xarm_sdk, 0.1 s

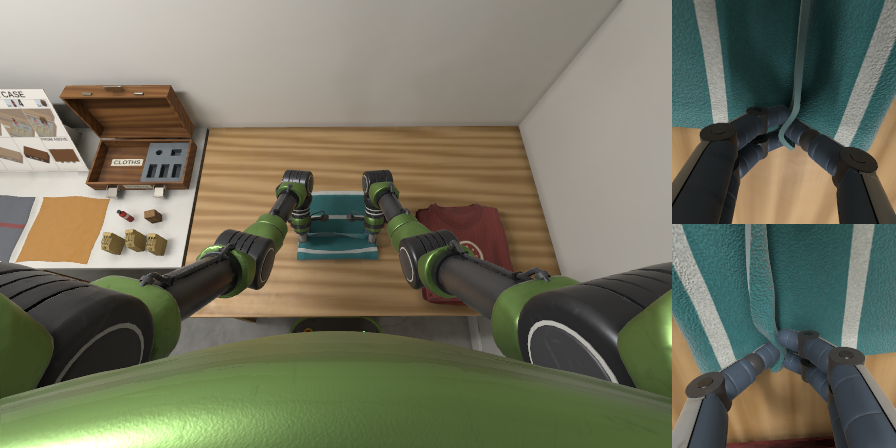R 461 -119 33, 2 0 -100, 100 0 2, 0, tips 0 -12 145, 12 3 147, -12 4 147. L 461 107 34, 2 0 -100, -100 0 -2, 0, tips 0 8 145, 12 -4 146, -12 -2 146. Base. Head 0 68. Camera 91 0 1025, 37 0 -93, 0 -100 0
right.set_servo_cartesian([460.6, -118.7, 32.9, 178.9, 0.0, 89.9])
right.set_gripper_position(0)
right.move_thumb(0.0, -11.5, 144.9)
right.move_index(11.5, 2.8, 146.7)
right.move_middle(-11.5, 4.0, 146.9)
left.set_servo_cartesian([460.8, 107.3, 34.4, -178.7, -0.1, -90.3])
left.set_gripper_position(0)
left.move_thumb(0.0, 7.8, 144.5)
left.move_index(11.5, -3.6, 145.8)
left.move_middle(-11.5, -2.4, 145.5)
base.move(0.0, 0.0, 0.0)
head.move(-0.1, 67.9)

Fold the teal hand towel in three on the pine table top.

right.set_servo_cartesian([462.0, -118.7, 32.4, 179.0, 0.0, 89.9])
right.move_thumb(0.0, 16.7, 128.5)
right.move_index(11.5, -21.0, 132.7)
right.move_middle(-11.5, -19.6, 133.4)
left.set_servo_cartesian([462.2, 107.2, 34.3, -178.7, -0.1, -90.3])
left.move_thumb(0.0, -18.6, 128.1)
left.move_index(11.5, 18.0, 133.7)
left.move_middle(-11.5, 17.0, 134.1)
base.move(0.0, 0.1, 0.0)
head.move(-0.2, 67.9)
